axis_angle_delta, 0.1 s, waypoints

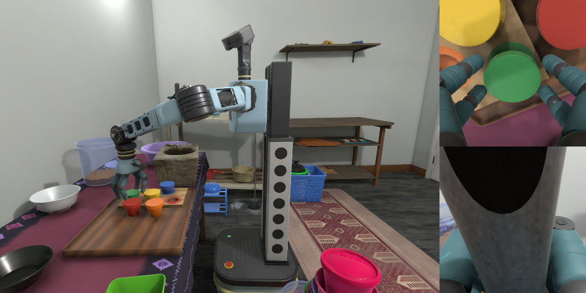R 523 -323 1077, 95 31 -5, 31 -95 0, 0, tips 19 12 115, 19 -17 84, -19 -20 80, -19 10 103. L 490 363 762, 0 0 -100, 45 89 0, 57, tips 19 37 131, 19 -37 131, -19 -38 131, -19 37 131. Base. Camera 118 1118 1106, 5 -97 -22, -100 -5 -2

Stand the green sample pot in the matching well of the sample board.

right position: -0.1 0.2 0.2; rotation: -0.43 0.88 0.21 1.2; thumb: 0.0 1.3 -1.1; index: 0.0 -0.4 0.1; middle: 0.0 -0.2 0.5; ring: 0.0 0.7 -1.0
left position: -0.1 0.1 1.0; rotation: 0.09 0.99 0.12 0.2; gripper: 5.9; thumb: 0.0 0.1 0.0; index: 0.0 -0.2 0.0; middle: 0.0 0.0 0.0; ring: 0.0 0.1 0.0
base: 0.0 0.0 0.0
